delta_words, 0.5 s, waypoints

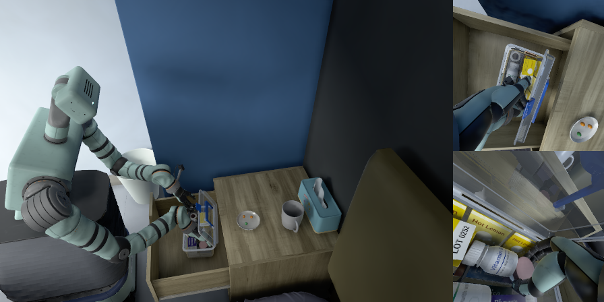R -142 1194 743, 2 100 -1, 89 -2 -45, 35, tips 13 16 104, 20 63 105, 6 63 105. L -153 996 820, 90 23 -37, 21 -97 -9, 0, tips 55 -80 67, 19 -67 88, 4 -71 93. Base. Camera 1546, -2 65 76, 100 3 0

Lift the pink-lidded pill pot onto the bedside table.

R right 0 close 15t501513498i499492499m499493498 L right 0t500499500m500500500 B500500500
